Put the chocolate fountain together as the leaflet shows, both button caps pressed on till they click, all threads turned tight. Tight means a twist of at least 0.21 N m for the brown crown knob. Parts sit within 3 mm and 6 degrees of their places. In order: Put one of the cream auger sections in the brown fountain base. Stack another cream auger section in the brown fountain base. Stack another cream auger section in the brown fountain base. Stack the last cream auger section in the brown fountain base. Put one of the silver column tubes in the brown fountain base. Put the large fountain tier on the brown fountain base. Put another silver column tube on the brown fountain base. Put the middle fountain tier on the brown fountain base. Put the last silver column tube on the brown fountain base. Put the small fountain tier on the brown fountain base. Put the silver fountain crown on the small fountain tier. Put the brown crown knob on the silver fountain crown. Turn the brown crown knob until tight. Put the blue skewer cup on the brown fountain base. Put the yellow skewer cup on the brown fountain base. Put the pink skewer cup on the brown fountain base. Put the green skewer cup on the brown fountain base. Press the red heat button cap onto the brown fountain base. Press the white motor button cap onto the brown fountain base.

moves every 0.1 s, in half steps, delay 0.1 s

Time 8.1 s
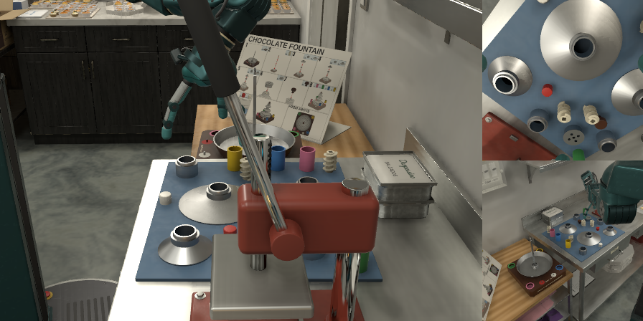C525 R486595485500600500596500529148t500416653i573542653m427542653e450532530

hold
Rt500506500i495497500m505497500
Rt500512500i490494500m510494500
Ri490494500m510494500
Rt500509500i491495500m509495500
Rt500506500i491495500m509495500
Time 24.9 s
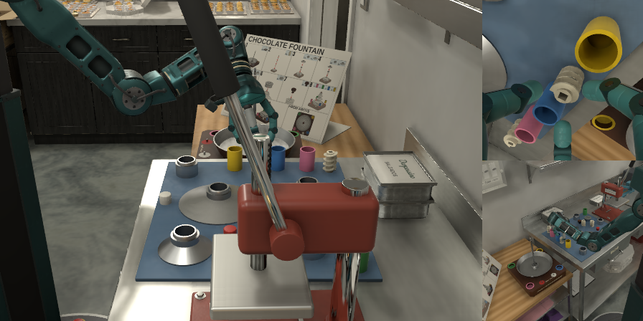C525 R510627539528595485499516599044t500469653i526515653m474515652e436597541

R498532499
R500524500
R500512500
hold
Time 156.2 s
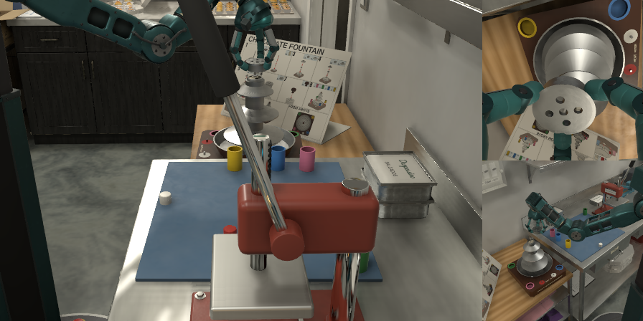C525 R509590591510599503426505567046t500471652i528516652m472516652e447569569

R494512547
R496528520
R499534504
R500526497
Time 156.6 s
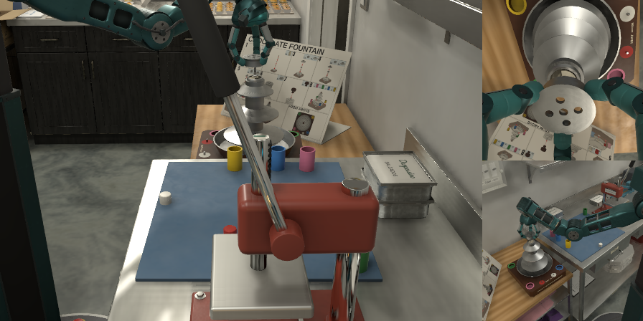C525 R508592600510599503425506566046t500471652i528516652m472516652e445567572

hold
hold
hold
R504502498499504502500
R507504498499506502500
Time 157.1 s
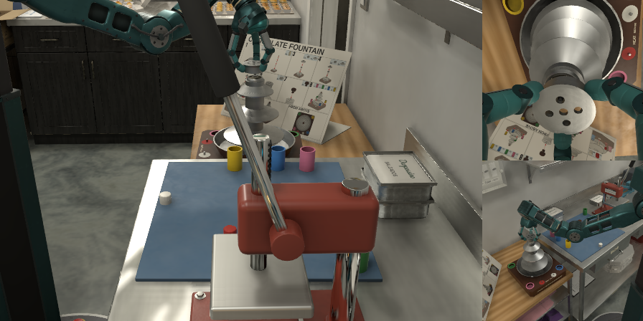C525 R508596600510599503425505566046t500471652i528516652m472516652e445569571

R507508498
R503510500500502500500
R498512499
R498510499
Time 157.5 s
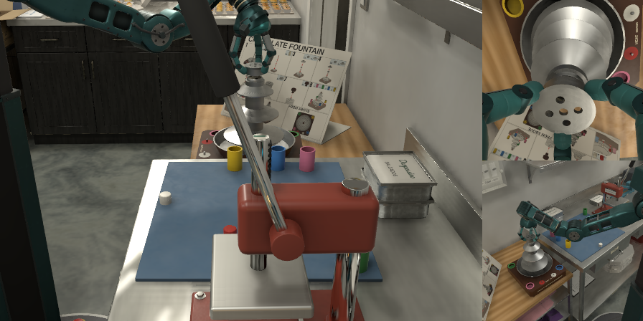C525 R509598600509600502427505568046t500471652i528516652m472516652e445568571

hold
R500502500
hold
hold
R500510500
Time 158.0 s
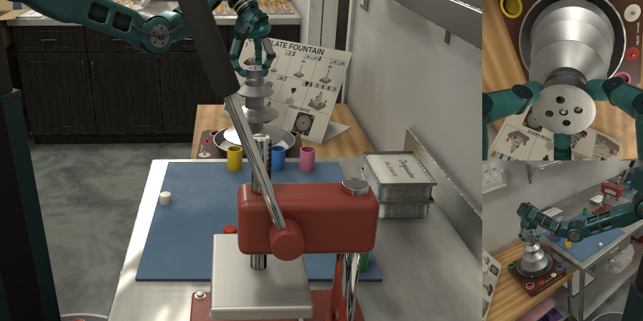C525 R509599600509600502427505568046t500471652i528516652m472516652e445569571

R498518499
R498514499i489494496m511494496
hold
hold
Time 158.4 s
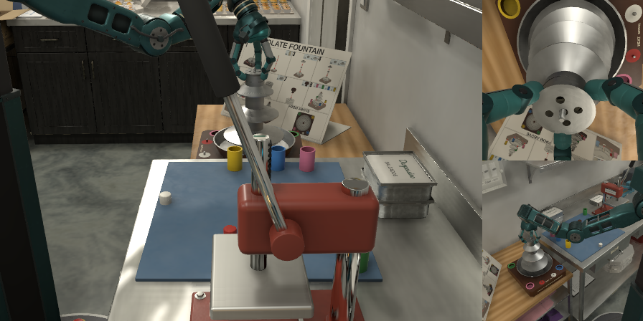C525 R509601600509600502427505568046t500471652i528516652m472516652e445570570

R500500500t500506498i492496497m508495497
Rt500502499i497499499m503498499
R500500500502502501500t500499500i501500500m499500500
Rt500499500i501501500m499501500
R500496500t500498500i502501500m498501500
R500494500t500498500i502501500m498501500
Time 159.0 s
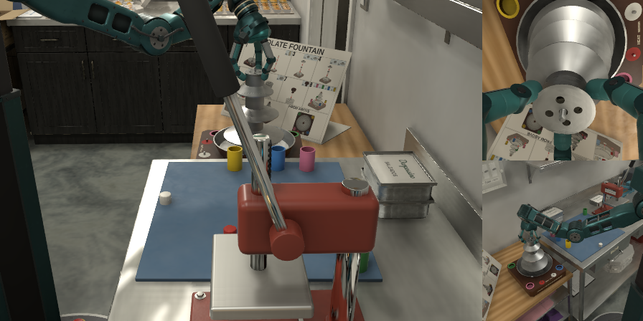C525 R509601600509600503428504569049t500469652i529517652m471517652e445570570

R500486500t500493500i505503500m495503500
R498476499t500490500i507504500m493504500
R498464499i505503500
R500460500m497502500
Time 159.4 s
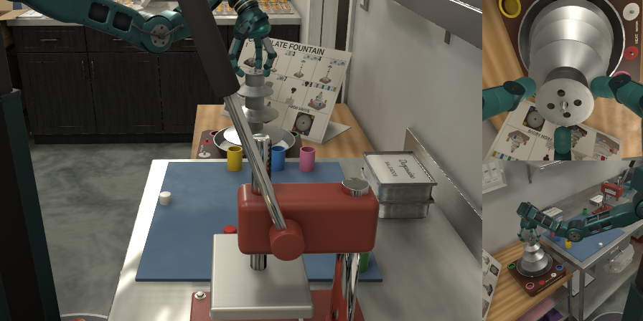C525 R509597600509600503428504569065t500459652i536521652m465520652e446568571

R500462500
R500470500
R500482500
hold
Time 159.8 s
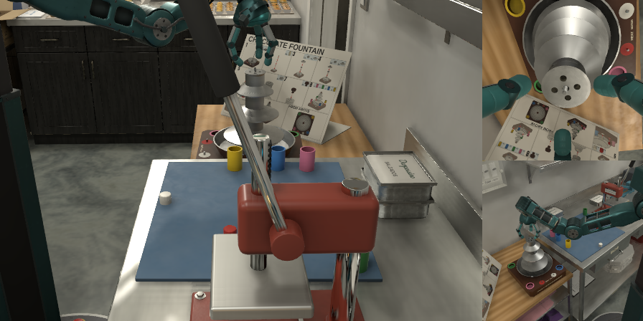C525 R509590600509600503428504569067t500458652i536521652m464521652e447565572

hold
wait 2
R507504477t500506500i496497500m505497500
R515508452t500511500i491495500m509495500
R521514426t500512500i490494500m510494500
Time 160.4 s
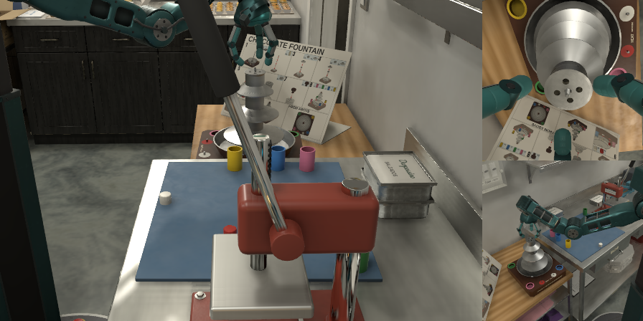C525 R510591595509600503428504569059t500463652i533519652m467519652e448567569

R526518409499498502500t500503499i496498499m504498499
R528522397t500506498i492495498m508495498
R526522396499496502500t500502500i498499500m502499500
R523524396499496502500t500503500i497498500m503498500
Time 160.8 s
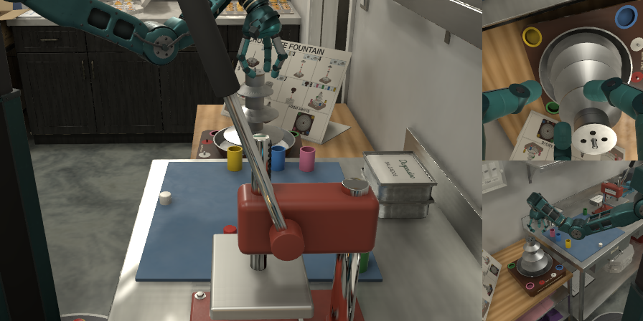C525 R515595578508600502427504568043t500470651i525515651m474515651e450572561

R522524398499496502500t500499501i501501501m499501501
R523524396499496502500t500501500i499499500m502499500
R522524395499496502500t500504499i494497498m506497498
R520524396499494502500t500500501i501500501m499500501
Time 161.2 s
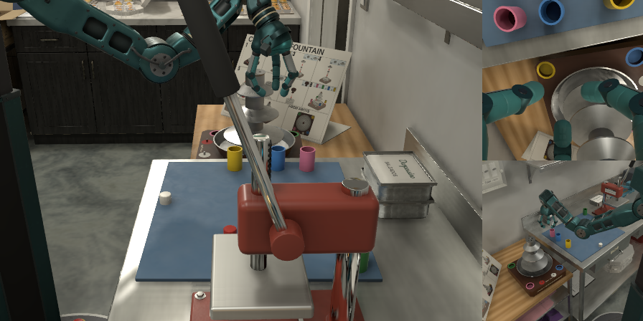C525 R520601554506600502424503565038t500472652i524514651m477513652e452580545

R520524396499494502500m498501501
R519526395499496504500
R518526397499496504500t500499500
R518528397499496502500
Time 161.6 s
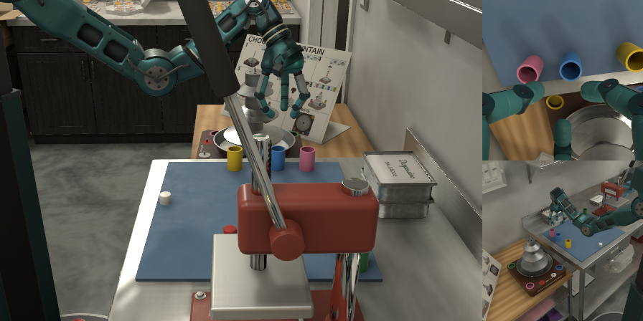C525 R524606532503600502422502563041t500471653i525515653m475514652e453583532

R518528397499494502500
R518528397
R518526397499496502500
R515528397499496502500
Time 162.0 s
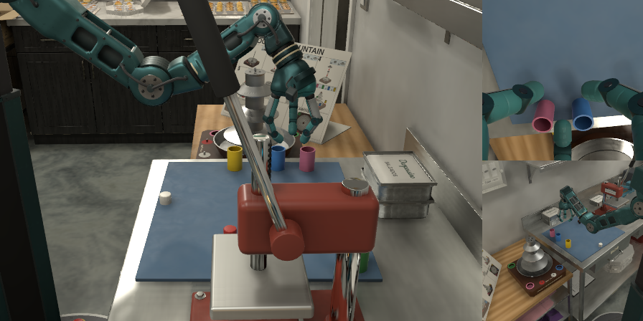C525 R527611513502600501420501560041t500471653i525515653m475514652e453584523

R515530397499494502500
R515532397
R514532398498496499500
R512532403498496499500
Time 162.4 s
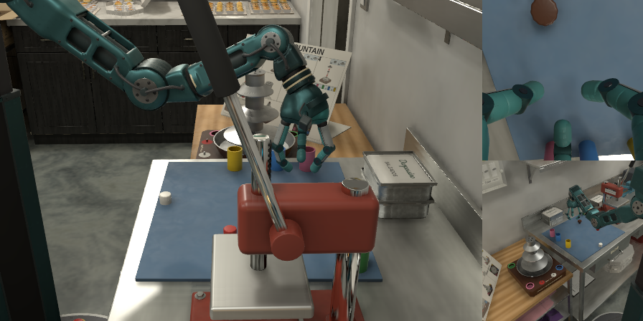C525 R531618489500600501418500557041t500471653i525515653m475514652e454581509

R512532410499496502500
R510528430
R508520454
R505510478
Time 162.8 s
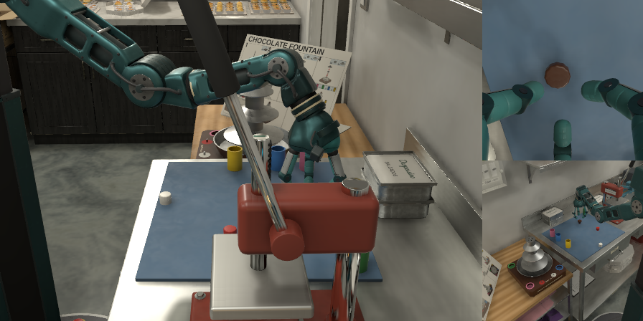C525 R533624473499600501417499556041t500471653i525515653m475514652e456577501

hold
hold
R497500500
hold
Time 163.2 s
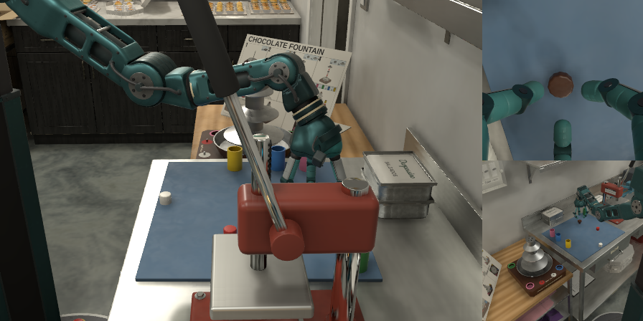C525 R533624473500600500417500556041t500471653i525515653m475514652e456576501

hold
R502516501
R503532503498498499500
R502542504
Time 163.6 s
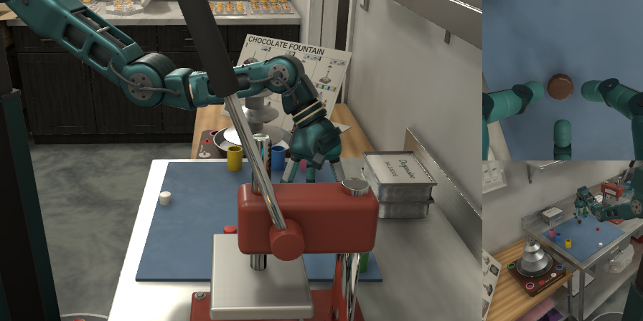C525 R533628473500600500417500555041t500471653i525515653m475514652e456577501

R502542501
R502536501501500498500
R500526500
R500514500
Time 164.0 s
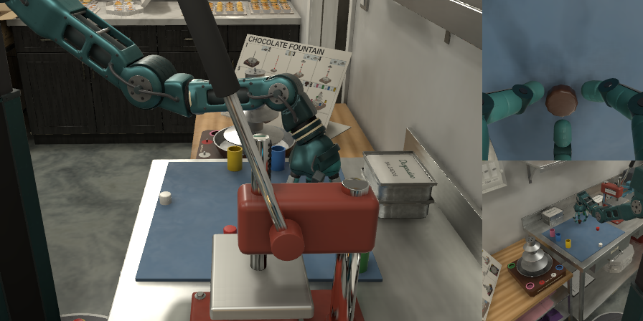C525 R534635473500600500416500555041t500471653i525515653m475514652e455578501

R500504500
hold
hold
Rt500503500i497498500m502499500
Rt500505500i495497500m504498500
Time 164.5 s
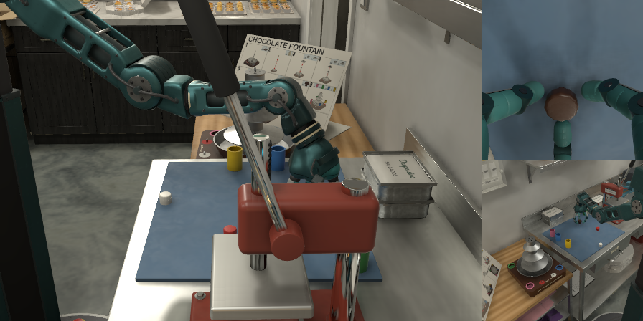C525 R534636473501600500416500555041t500471653i525515653m475514652e455578501

Rt500505500
Rt500505500i495497500m504497500
Rt500505500i495497500m504497500
Rt500505500i495497500m504497500
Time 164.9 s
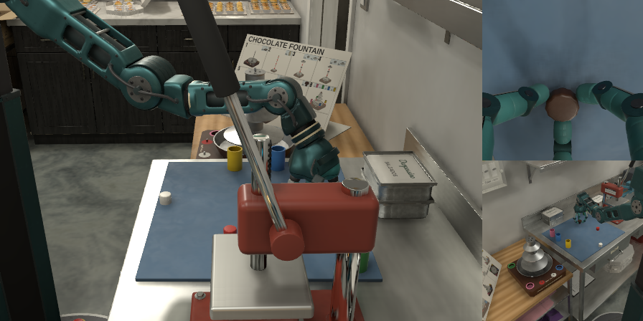C525 R533636473501600500416500555029t500477653i519511653m480512653e455578501

Rt500501499i498499499m501499499
Rt500504498i494497497m505497497
Rt500507496i490494494m509495495
Rt500509496i488493494m512493495
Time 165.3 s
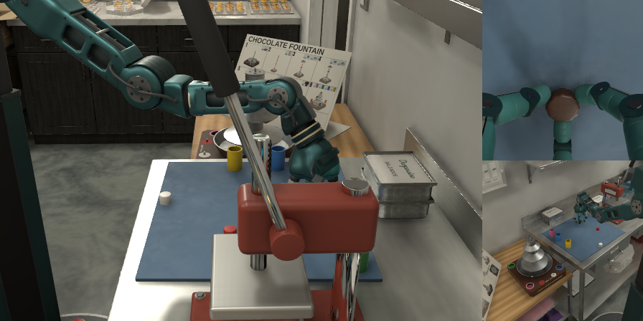C525 R533636473501600500416500555027t500478652i518511652m481511652e455578501

Rm511494495
Ri489494495
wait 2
R500494500
R500482500e500482500
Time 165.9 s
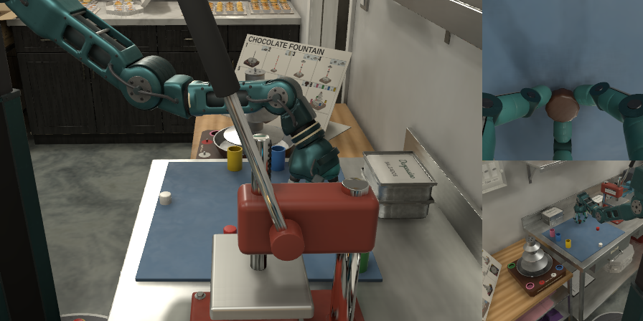C525 R533636473501600500416500555026t500479652i518510652m481511652e455578501

R500468500e500466500
R500462500e500458500
R498470499e500468500
R500486500
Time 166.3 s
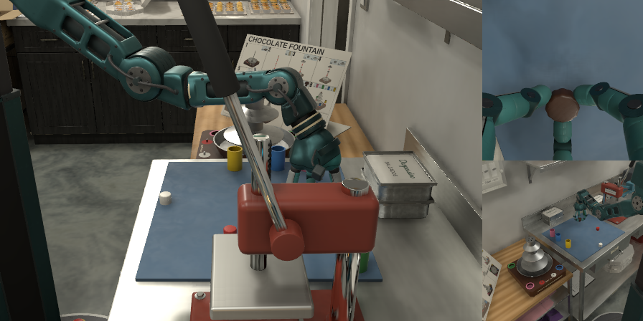C525 R534630473501600500416501555026t500479652i518510652m481511652e455572501

hold
hold
R500498500
hold
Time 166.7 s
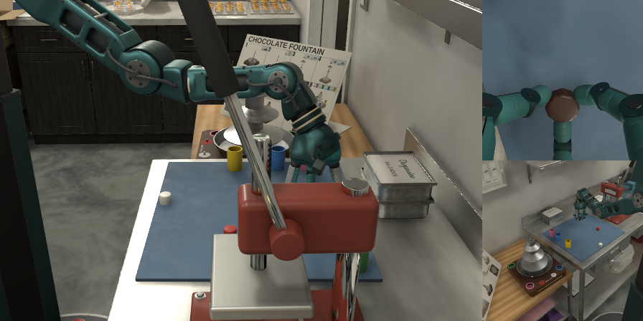C525 R534629473501600500416500555026t500479652i518510652m481511652e455571501

R497498503
R495490522
R491480545
R487470570
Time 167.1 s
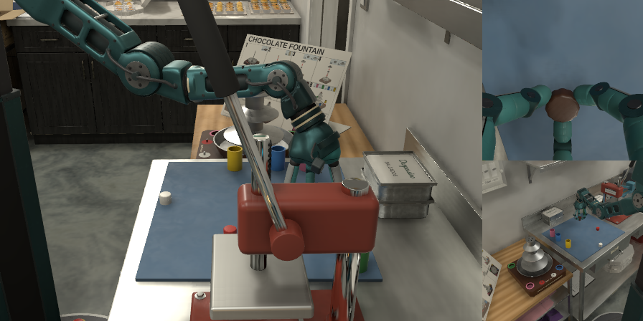C525 R533627476501600500416501555026t500479652i518510652m481511652e454573504

R484462589500498500500
R481458599502494501500
R478458602502490501500
R479458601502486501500
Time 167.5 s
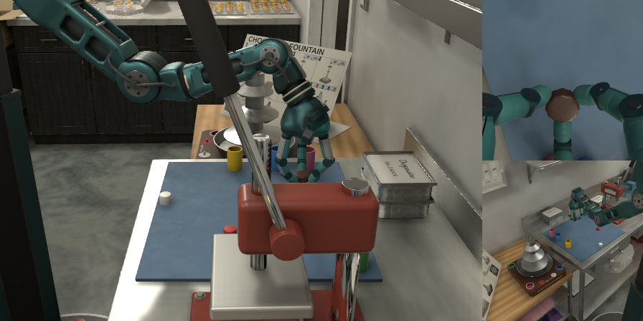C525 R529619494501600500415501553026t500479652i518510652m481511652e450580513

R479460601502484501500
R481458602502482501500
R481458602503482500500
R481460602503480500500
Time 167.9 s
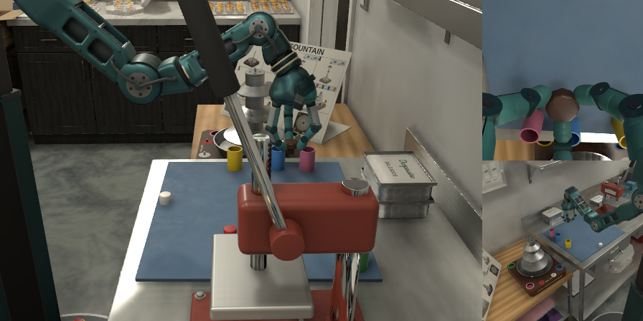C525 R526612513501600501410501544026t500479652i518510652m481511652e449582521

R479460601502478501500
R479460601502476501500
R481460602500476500500
R481464602500474500500
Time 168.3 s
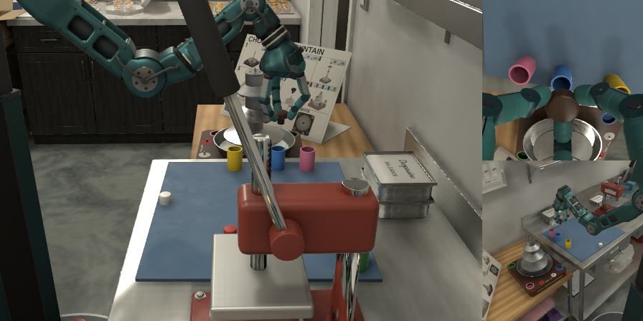C525 R521602537501600502404501527026t500479652i518510652m481511652e448581533

R481464602500472500500
R480464604500470500500
R480466604500468500500
R481470605502466501500
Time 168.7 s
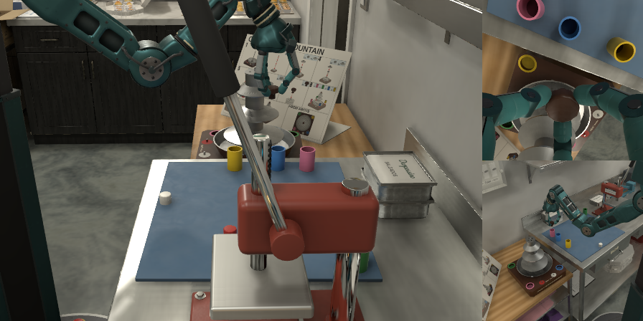C525 R517596555502600501400501510026t500479652i518510652m481511652e449578540

R480474604500466503500
R480476607500468500500
R480480607500468500500
R480488604500470500500
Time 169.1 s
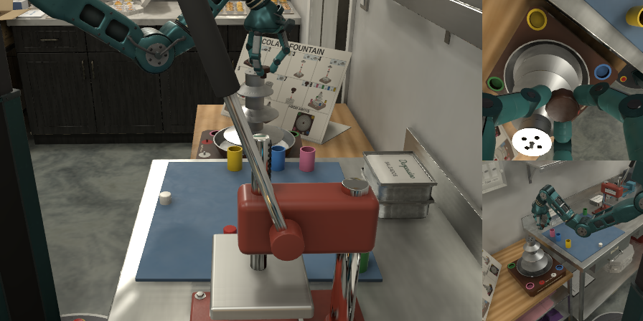C525 R513590577501600501401501486026t500479652i518510652m481511652e449573551

R480494597500472500500
R484500574500480500500
R491502548500488500500
R495504522500494500500
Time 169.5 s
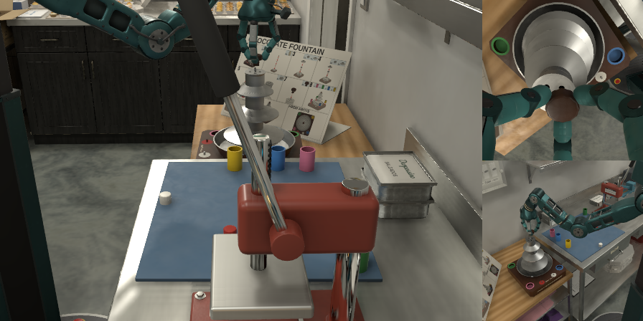C525 R509588597500600500406500467026t500479652i518510652m481511652e447568561

hold
hold
hold
R501502498
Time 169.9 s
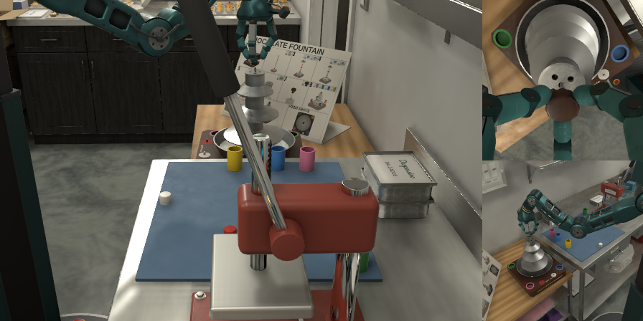C525 R509589600500600500407500464026t500479652i518510652m481511652e447568562

R503506500498500496500
R501512498
R500514500
R500516497m510493495
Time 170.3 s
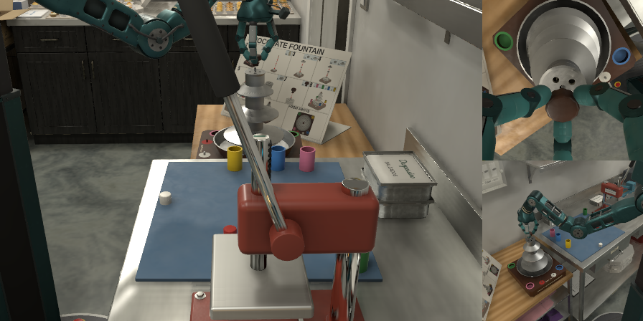C525 R509591600502600499407502464026t500479652i518510652m481511652e446569562

R501514498m510493495
Rm510493496
R500502500m510493496
Rm510493495
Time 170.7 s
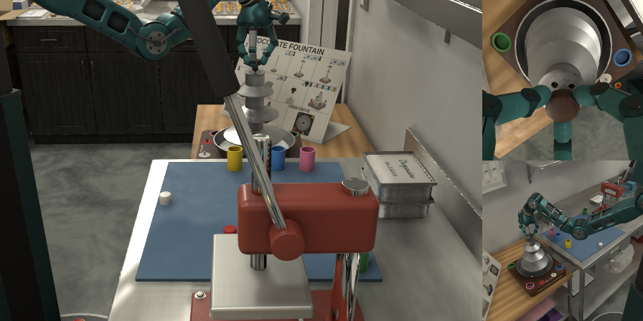C525 R509593600502600499407501464026t500479652i518510652m481511652e445570561

Rm510493495
Rt500510496i487492493m512491494
R500498500500502503500t500515493i480488488m519488489
R499496502502502504500t500516493i479487488m520487489
Rm520487488
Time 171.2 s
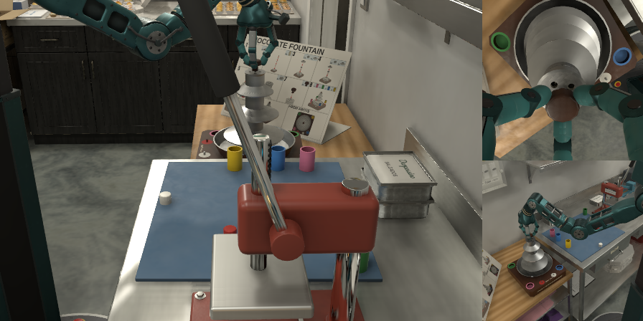C525 R509593600500600500406500465025t500479652i518510652m482511652e446570561

R499496502500508500500i479487488m519487489
R499496502500546500500i479487488m520487489
R499498502500586500500t500516492m519487488
R499498502500608500500m519487488
